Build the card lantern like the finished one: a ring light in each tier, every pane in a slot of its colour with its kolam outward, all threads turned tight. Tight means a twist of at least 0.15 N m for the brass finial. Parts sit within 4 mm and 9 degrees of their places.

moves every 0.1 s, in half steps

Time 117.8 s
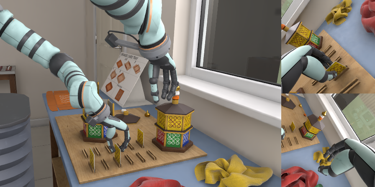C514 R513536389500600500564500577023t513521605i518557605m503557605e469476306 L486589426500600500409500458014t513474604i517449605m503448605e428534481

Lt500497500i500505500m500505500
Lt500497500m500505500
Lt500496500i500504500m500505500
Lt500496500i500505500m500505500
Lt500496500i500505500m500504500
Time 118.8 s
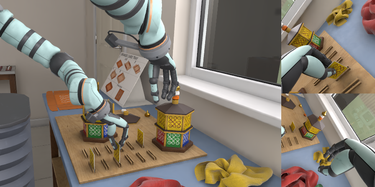C514 R513536389500600500564500577023t513521605i518557605m503557605e469476306 L486585426500600500409500458000t513468604i518457605m503457605e428533482

L485414529t501490497i499506498m501504498e504478538
L477404549i499507498e496478553
L468402564e488478565
L462404573i499507497e484474570
L454412576502498499500e479470571
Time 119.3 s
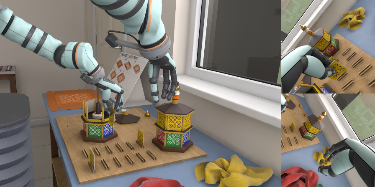C514 R513536389500600500564500577023t513521605i518557605m503557605e469476306 L480561440501600500409501458000t513468604i518458605m504457605e426526498

L441428582
L429448585
L418472587
L414492588
L421506576
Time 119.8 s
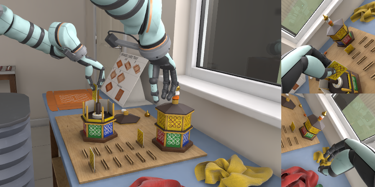C514 R513536389500600500564500577023t513521605i518557605m503557605e469476306 L461549463502600500409502458000t513468604i517457605m504457605e411521521

L435514562503498501500
L460520538
L480522518
L492514505e484516501
hold
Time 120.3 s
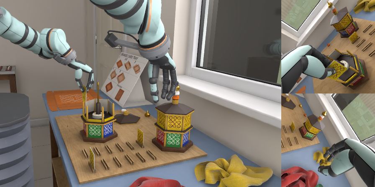C514 R513536389500600500564500577023t513521605i518557605m503557605e469476306 L452554472502600501410502457000t513468604i517457605m504457605e397523528

hold
hold
L498504501502500499500
L501514502504500495500
L501530502
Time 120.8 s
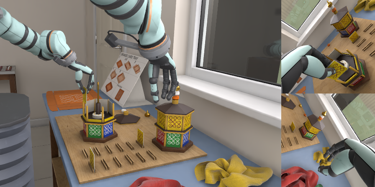C514 R513536389500600500564500577023t513521605i518557605m503557605e469476306 L452556472503600503410504457000t513468604i517457605m504457605e397525528

L498544501
L497546499
L497542499
L498530501
L498520501
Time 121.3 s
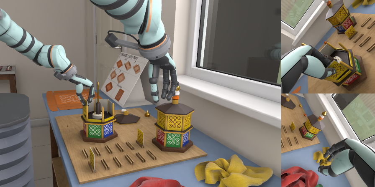C514 R513536389500600500564500577023t513521605i518557605m503557605e469476306 L452568472504600503410505457000t513468604i517457605m504457605e392530526

L497514499
L497512499
L497510499
hold
hold
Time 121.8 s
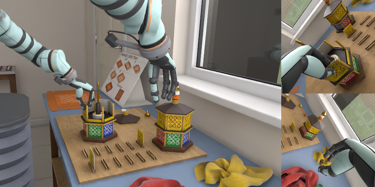C514 R513536389500600500564500577023t513521605i518557605m503557605e469476306 L452571472504600503410505457000t513468604i517458605m504457605e391532526

R494492513500508500500 L498496501t501492497i500505498m500503499
R488492532500516500500 L498494501t500497499i500502499m500501499
R477506563500516500500 Lt500501500i500499500m500499500
R469526592499516498500 Lt500501500m500499500
R464550602499514498500e569556587 L498496501t500502500i500498500m500498500
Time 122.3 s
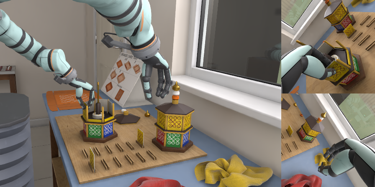C514 R510539402500600500573500568023t513521605i518557605m503557605e478482314 L452570472504600503410505457001t513469604i517456605m504456605e391531526

R461566602502510499500e560562595 L498492501500502500500t500502500i500498500m500497500
R459576594502508499500e546576596 L497474499500514500500t500506500i500493500m500493500
R458582590502508499500 L497454499500522500500t500510500i500488500m500489500
R465584592502510499500 L497436499500516500500t500507500e511452524
R474582596500512500500 L499420503500508500500m500494500e520448520
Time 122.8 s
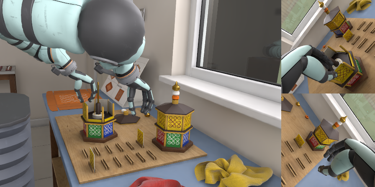C514 R500561429500600500579500562023t513521605i518557605m503557605e490502341 L452562473504600503406505467019t513477604i517446605m504446605e393524530

R490574602500516500500 L507398510500506500500e527432523
R505566607502520499500 L515380519500506500500m500497500e525414527
R515556600502524499500 L527388537499508503500e503416529
R519548583502524499500 L536408558499512503500m499500500e475436528
R513542553502516499500 L539434585498514501500e445462529
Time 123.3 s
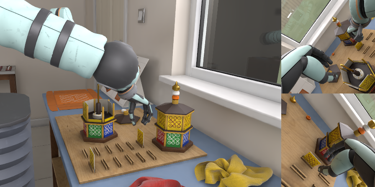C514 R502578456500600499589500546023t513521605i518557605m503557605e487517372 L458534481503600502403504475023t513478604i517443605m504442605e395504537

R508534526502510499500 L534456607498516501500m500501500e427484524
R503520508 L510476620498518501500
L480492623501518502500
L458510607501520502500
L448522584501522502500
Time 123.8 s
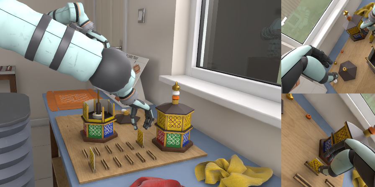C514 R503584460501600500591499542023t513521605i518557605m503557605e484520377 L458530513501600500400501491023t513478604i517443605m504443605e368499542

L459530553501518502500
L478532524501510502500
L491518508
L497504499e497512499
hold
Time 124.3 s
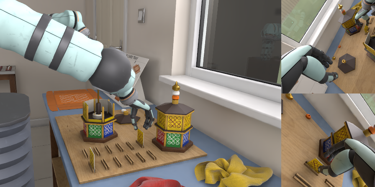C514 R504584460501600500591499542023t513521605i518557605m503557605e484520377 L452536521500600500400500500023t513478604i517443605m504443605e358499542

hold
hold
hold
R499496496 L499496496
R501496494 L501496494
R501498494
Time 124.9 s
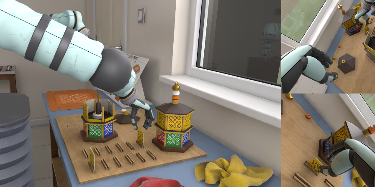C514 R504583460501600500591499542023t513521605i518557605m503557605e485520377 L452536521500600500400500500023t513478604i517443605m504443605e359499542

hold
L498496497
hold
R498502497t500506500i500496500m501496500
R496514498
R496524498t500506500i500496500m500496500
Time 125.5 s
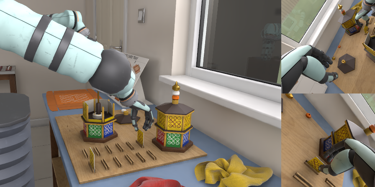C514 R503585459501600500591500542016t513525605i518555605m504554605e484521377 L452536521500600500400500500023t513478604i517443605m504443605e359499542

R498526497500498500500t500505500i500496500m500496500
R498518497t500505500i500496500m500496500
Rt500505500i500496500m500495500
Rt500505500i500496500m500495500
R499498498t500505500i500496500m500495500
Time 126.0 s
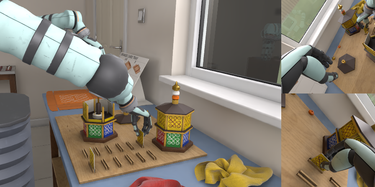C514 R503590459500600500591500542003t513532605i518549605m504548605e483524377 L452536521500600500400500500023t513478604i517443605m504443605e359499542

Rt500505500i500496500m500495500
Rt500501499i500495500m500499500
Ri500495500m500501500
Rt500507498i499498499m500498499
R499486498t501512497i499497498m500497499
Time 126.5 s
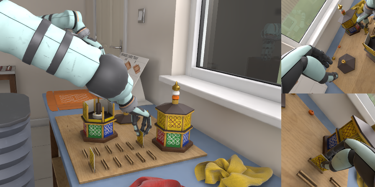C514 R503590459501600500591500542000t513533605i518545606m504546605e483524377 L452536521500600500400500500023t513478604i517443605m504443605e359499542

R498464497t501515495i499495497m500495498
R492438498501496502500i499493497e519468492
R480410499501488502500t501512496e526452488
R463392498500478500500t501511496e525446484
R444384498500468500500e523442485
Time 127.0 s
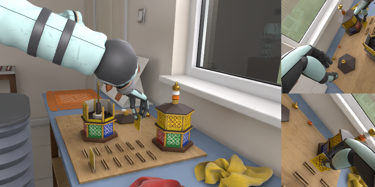C514 R499571459500600500586500550000t513536605i517546605m503546606e488514374 L453536521500600500400500500023t513478604i517443605m504443605e359499542

R427388502500456500500
R416398507500444500500
R407420511498436501500
R396454513498430501500
R396484516501428502500
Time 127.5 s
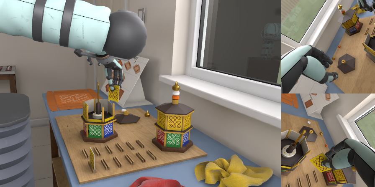C514 R475549462501600500549500587000t513536605i517546605m503546606e491503372 L452536521500600500400500500023t513478604i517443605m504443605e359499542

R411508513501434502500
R436520508501446502500
R467524505501464502500
R488518500501482502500
R496508498501492502500
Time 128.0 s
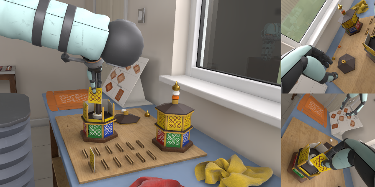C514 R462553465500600501510499600000t513536605i517546605m503546606e490507374 L452536521500600500400500500023t513478604i517443605m504443605e359499542

hold
R498498497
hold
R498500497502498499500
R498504497502494496500
R497512495501490494500
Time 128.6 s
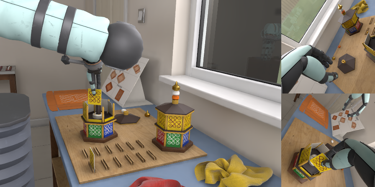C514 R461555465501600502505498600000t513536605i517546605m503546606e490508373 L452536521500600500400500500023t513478604i517443605m504443605e359499542

R497524495
R498538497
R499548498500498500500
R499548498
R501534497
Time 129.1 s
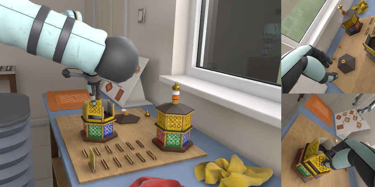C514 R461566465502600501502499600000t513536605i517546605m503546606e488515373 L452536521500600500400500500023t513478604i517443605m504443605e359499542

R498522497
R498518497t500510496m501495497
R499512498
R499504498
hold
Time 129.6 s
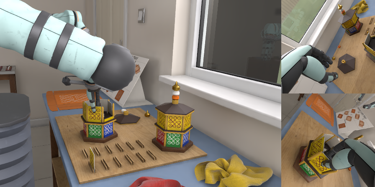C514 R461571465502600501502498600000t512536605i517546605m504545605e486518372 L452536521500600500400500500023t513478604i517443605m504443605e359499542

hold
hold
hold
hold
Rm500496498
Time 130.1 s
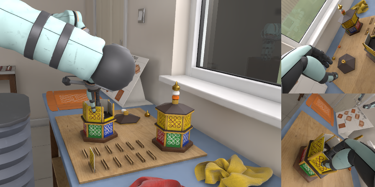C514 R461571465502600501502499600000t512536605i517546605m504545605e486518372 L452536521500600500400500500023t513478604i517443605m504443605e359499542

Rt500505498i500497498m500498499
R501496497t500499500i500501500m500501500
hold
R499494498t500499500i500502500m500502500
Rt500498500i500502500m500502500
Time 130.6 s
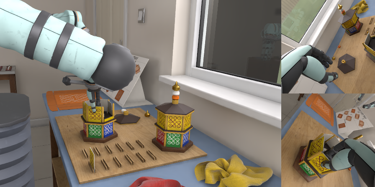C514 R461571465502600501502499600001t512534605i517548605m504547605e487518372 L452536521500600500400500500023t513478604i517443605m504443605e359499542

R498490497t500497500i500503500m500503500
R498474497t500490500i500508500m500508500
R499460496500504500500t500489500i500509500m500509500
R501462487500516500500i500506500
R503470472500532500500
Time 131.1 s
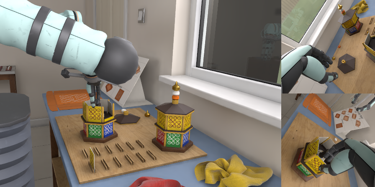C514 R461564464502600501507499600020t512524605i517557605m504556605e488515372 L452536521500600500400500500023t513478604i517443605m504443605e359499542

R507480438500552500500
R513490407501566502500
R517506391499570503500
R517526384499568503500
R515546385498564501500e478540419
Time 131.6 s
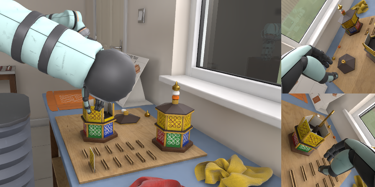C514 R465564440501600501561499579023t512522605i517557605m504557605e486521355 L452536520500600500400500500023t513478604i517443605m504443605e359499542

R514560390498560501500e468542423
R511566407498552501500e463544433
R508566428498544501500e462544449
R505556456497532499500e468536473
R501538480499520498500e478526493
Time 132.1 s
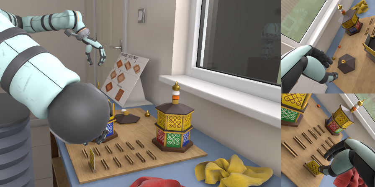C514 R467581418500600501589500545023t512522605i517557605m504557605e477532339 L452536520500600500400500500023t513478604i517443605m504443605e359499542

R498518494500510500500
R498506497
hold
hold
R499510498t500505500i500497500m500497500
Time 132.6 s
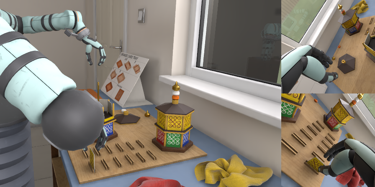C514 R467584418500600500591500541023t512522605i517557605m504557605e476533339 L453536520500600500400500500023t513478604i517443605m504443605e359499542

R499522498t500507500i500495500m500495500
R499526498499498498500i500495500
R499522498t500506500i500495500m500495500
R499512498t500505500i500495500m500495500
Rt500505500i500494500m500495500
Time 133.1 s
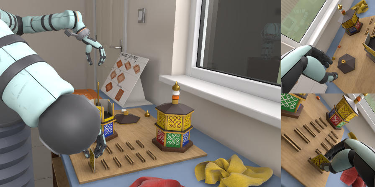C514 R467590418501600500591500542007t512530605i517550606m504551605e474535339 L452536520500600500400500500023t513478604i517443605m504443605e359499542

Rt500506500i500494500m500495500
Rt500505500i500494500m500495500
Ri500495500m500495500
Rt501504498i500497498m500499499
Rt501509496i500495497m500499498
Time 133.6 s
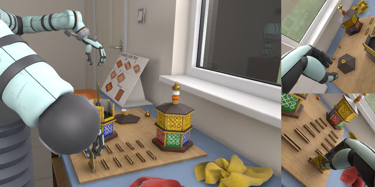C514 R467590418501600500591500542000t512533606i517544606m504545606e474535339 L452536520500600500400500500023t513478604i517443605m504443605e359499542

R499496498t501514495i500494497m500498498
R499480498t501515495i500495497
R500460500500496500500i499495497e516482502
R500440507500484500500t501513495i499495497e529464505
R498424518500470500500t502513495i500495497e537448509
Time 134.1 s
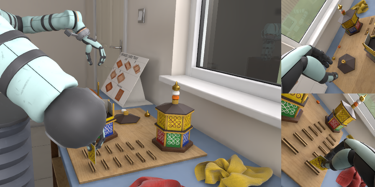C514 R467582419500600500588500547000t512534605i517543606m504546605e477531340 L452536520500600500400500500023t513478604i517443605m504443605e359500542

R497414540500456500500
R497410562500444500500
R499416575500438500500i499496497
R499424582500434500500
R499432582500430500500
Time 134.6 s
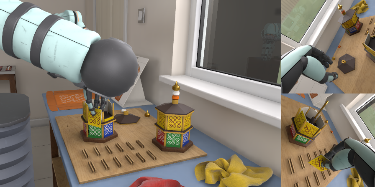C514 R467560436501600499553500585000t512535605i518544606m504546605e489513349 L453536520500600500400500500023t513478604i517443605m504443605e359499542

R500438581501428502500
R501448578501424502500
R504454576503420501500
R508466574503420501500
R513478571503420501500e496500570
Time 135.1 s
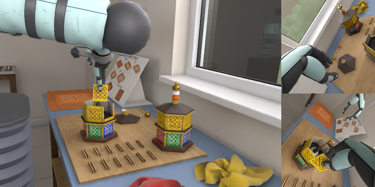C514 R468548455501600499491501600000t512536604i517545605m504546605e493499364 L452536520500600500400500500023t513478604i517443605m504443605e359499542

R516498564502420503500
R515514552501420502500
R510522534503428501500
R505526518503442501500
R502522506503462501500
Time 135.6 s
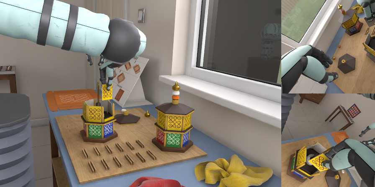C514 R472552470498600500425499566000t512536604i517545605m504546605e488506384 L453536521500600500400500500023t513478604i517443605m504443605e359499542

R499516498502478499500
R499508496
hold
hold
hold
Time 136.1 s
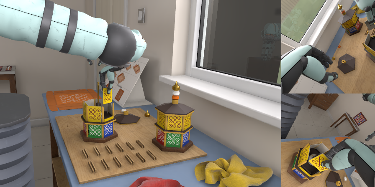C514 R472554470499600501418499558000t512536604i517545605m504546605e486508387 L452536521500600500400500500023t513478604i517443605m504443605e359499542

R499500496504502499500
R501502494509506499500
R501502494511508498500
R501508494511508498500
R499524496507504500500
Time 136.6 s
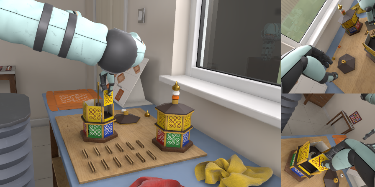C514 R473557470500600508422495562000t512536604i517545605m504546605e487511382 L452536520500600500400500500023t513478604i517443605m504443605e359499542

R498540497t503511496i500492497m500496498
R499546498
R499544498
R498534497
R499522496
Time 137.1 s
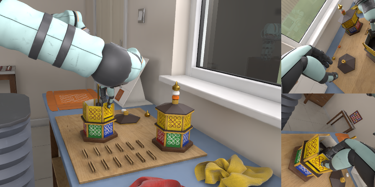C514 R473568470500600509422495562000t513535604i519545605m504546605e484518382 L452536521500600500400500500023t513478604i517443605m504443605e359499542

R501514497
R499512498
R499506498
R498500497
hold
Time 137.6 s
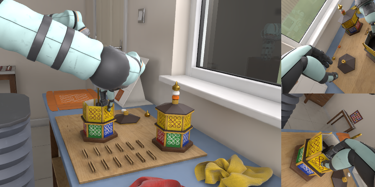C514 R473571470500600509422495562000t513535604i519545605m504546605e483520382 L452536521500600500400500500023t513478604i517443605m504443605e359499542

hold
Rt501511496 L501496497t500501500i500499500m500499500
Rt501505498i499496499m500498499 L511488495t500506500i500494500m500494500
R499496498t500499500i500501500m500501500 L524484494500496500500t500509500i500491500m500491500
L553502489500492500500t500507500i500493500
R501496497t500499500i500502500m500502500 L579528486500488500500
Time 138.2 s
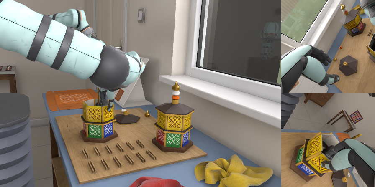C514 R473571470500600508422495562000t513534605i519546606m504547605e483520382 L459535520500600500400500497038t512485604i518435605m503435605e366502542

R501494497t500498500i500502500m500502500 L585558487502486499500
R501490497t500497500i500503500m500503500 L576584491502486499500
R498476497t500490500i500508500m500509500 L558600498502488499500
R497460495500502500500t500489500i500509500m500509500 L547608505502490499500
R503458486500512500500i499507500m500506500 L544610512502492499500
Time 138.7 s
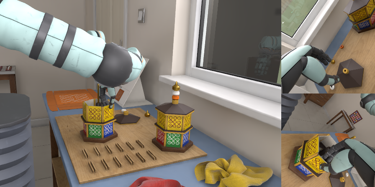C514 R473567470500600509422495562012t513528605i519552605m504553605e485517382 L477556519499600500401499486040t512487604i518434605m503434605e384520535

R511462473500522500500 L545608518
R526460445498536501500 L537600516
R537456418497546502500 L524590511
R542454400497550502500e523454385 L512566504
R547456393498550501500 L503544501
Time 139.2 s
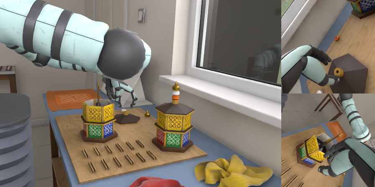C514 R481555453503600506449496586023t512521605i518557605m504557605e491509359 L487584523499600500401499484040t512487604i518434605m503434605e391531526

R550458393498550501500 L497522499
R551462395497552502500
R552464394495554503500
R555466394498554504500
R556464396498552504500
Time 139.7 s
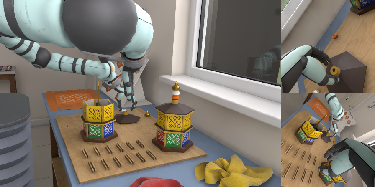C514 R495545424503600503496497600023t512521605i518557605m504557605e486495327 L487588523500600500401500484040t512487604i518434605m503434605e391533525

R554462396497552502500
R553462398497554502500
R552462401498554504500
R546468410499552503500
R539480424498550501500
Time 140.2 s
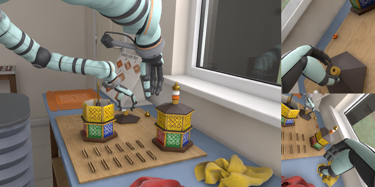C514 R509536396501600501546498589023t512521605i518557605m504557605e472481307 L487588523500600500401500484040t512487604i518434605m503434605e391533525

R526494449498540501500
R515504471498528501500
R505504490498514501500
R501500497
hold
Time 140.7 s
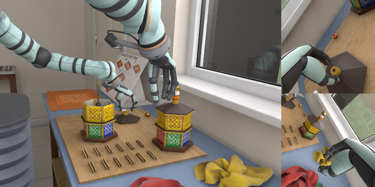C514 R513536388500600500565500576023t512521605i518557605m504557605e468478305 L487588523500600500401500484040t512487604i518434605m503434605e391533525

hold
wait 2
R496498501 L498498501
R497498502 L499498503
hold
hold
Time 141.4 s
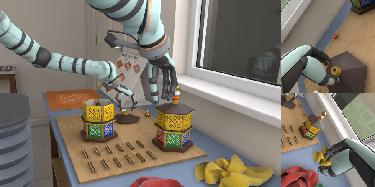C514 R513536389500600500564500577023t512521605i518557605m504557605e468478305 L487588523500600500401500484040t512487604i518434605m503434605e391533525

L497496499
hold
R497496499500502500500 L497502499t500494500i500505500m500505500
L497510499499498498500
L497514499i500505500m500505500
L497514499t500496500i500505500m500505500
L497512499t500496500i500505500m500505500
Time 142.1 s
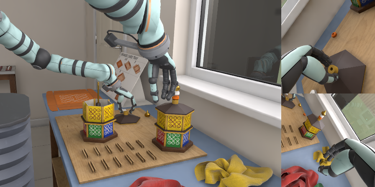C514 R513536389500600500565500576023t512521605i518557605m504557605e468478305 L487591523500600500401500483028t513481604i518440605m504440605e391534524

L497504499t500496500i500505500m500505500
Lt500496500i500505500m500505500
Lt500496500i500505500m500505500
Lt500496500i500506500m500505500
Lt500501500i500501500m500503500
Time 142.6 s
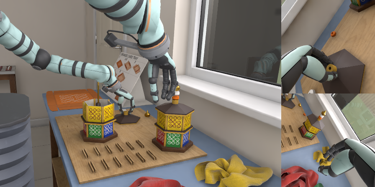C514 R513536389500600500565500576023t512521605i518557605m504557605e468478305 L487592523500600500401500483018t513477605i518447606m504447606e391534524

Lt501493498i500505498m500502499
Lt501484495i500509497m500503498
Lt502479493i499512495m500505497
hold
Lt501487496i499508497m500505498
